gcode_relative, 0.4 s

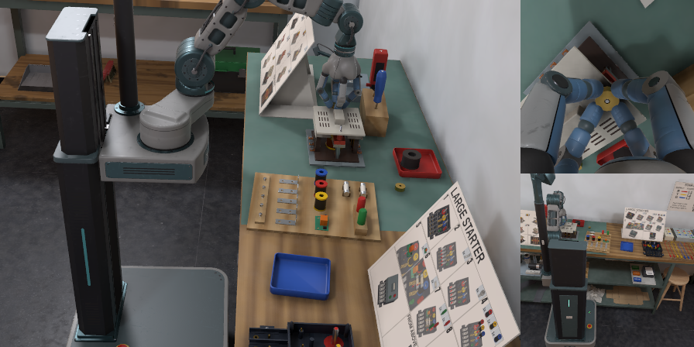R 553 157 122, -1 0 -100, 100 1 -1, 21, tips 0 -20 157, 19 0 157, 0 20 156, -20 0 157. Base. Camera 215 -1570 1017, 6 83 -55, 100 -3 6

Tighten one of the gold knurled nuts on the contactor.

G91 G1 X-0.6 Y0.6 Z-0.8 A0.0 B0.0 C1.9 S23.3
M100 (thumb) 0.0 -13.3 5.2
M100 (index) 19.3 0.0 8.3
M100 (middle) 0.0 17.8 7.9
M100 (ring) -20.0 0.0 9.0
